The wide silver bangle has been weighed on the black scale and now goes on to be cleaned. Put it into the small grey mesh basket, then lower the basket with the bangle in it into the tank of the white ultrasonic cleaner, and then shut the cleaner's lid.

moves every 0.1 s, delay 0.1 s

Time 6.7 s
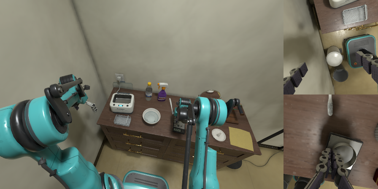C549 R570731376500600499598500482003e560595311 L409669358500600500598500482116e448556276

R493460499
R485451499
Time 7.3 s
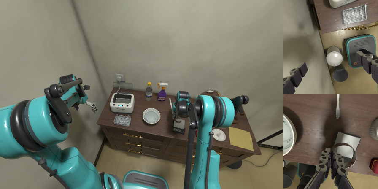C549 R556712376500600500598500482003e551582302 L409669358500600500598500482116e448556276

R431495503
R431498503
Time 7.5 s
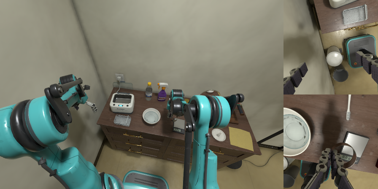C549 R544711377501600500598499482003e546581302 L409669358500600500598500482116e448556276

R431499503
R431498503
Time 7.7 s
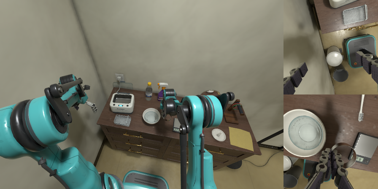C549 R535711377501600500598499482003e540582302 L409669358500600500598500482116e448556276

R431498503
R431498503
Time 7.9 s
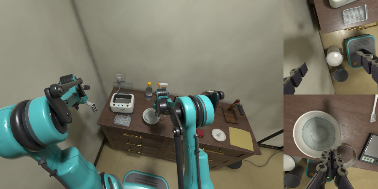C549 R520711378501600500598499482003e535583302 L409669358500600500598500482116e448556276

R431499503
R431499503
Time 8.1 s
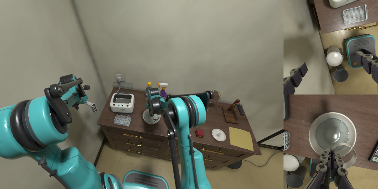C549 R509711378501600500598499482003e529584302 L409669358500600500598500482116e448556276

R431498503
R431498503
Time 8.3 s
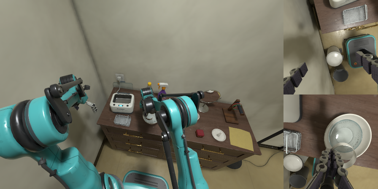C549 R500711379500600500598499482003e524587302 L409669358500600500598500482116e448556276

R431498503
R431498503
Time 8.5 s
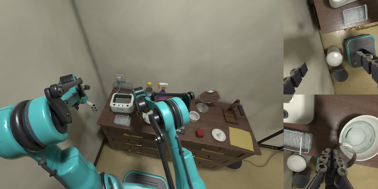C549 R488711379501600500598499482003e518589302 L409669358500600500598500482116e448556276

R432499503501500500500
R432500503
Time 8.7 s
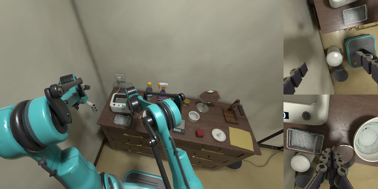C549 R476711380501600500598499482003e513593302 L409669358500600500598500482116e449556276

R436507503
R442514503
